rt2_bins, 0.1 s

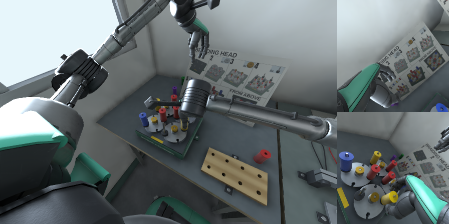R 404 159 122, 0 0 -100, 89 45 0, 38, tips 15 20 124, 24 73 125, 6 73 125, -10 41 61, -22 40 55. L 610 201 286, -1 0 -100, -96 27 1, 38, tips 15 -20 124, 23 -73 125, 6 -73 125, -10 -41 66, -21 -39 60. Base. Head 31 38. Camera 142 45 467, 57 41 -72, 51 -86 -8

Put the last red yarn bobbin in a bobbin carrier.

0 128 128 135 128 128 128 152 128 128 128 128 128 128 128 128 128 128 128 128 128 128 129 128 128 128 128 128 128 155 128 128 128 128 128 128 128 128 128 128 128 128 128 128 128 128 128 128 128 128
